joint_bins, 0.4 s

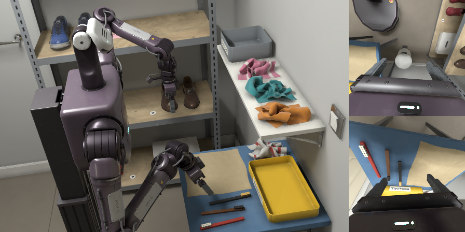R joints -4 24 -41 131 9 -90 25, 385 -62 105, 42 9 -90, -23 97 -1, 110. L joints 7 114 -21 129 -65 11 125, 320 400 181, 0 0 -100, 0 100 0, 110. Torso joints 762. Base. Camera 240 -1187 1207, 4 82 -57, 99 -12 -9

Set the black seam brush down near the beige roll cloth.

121 129 140 131 130 111 141 255 128 128 128 128 128 128 128 255 128 128 128 128
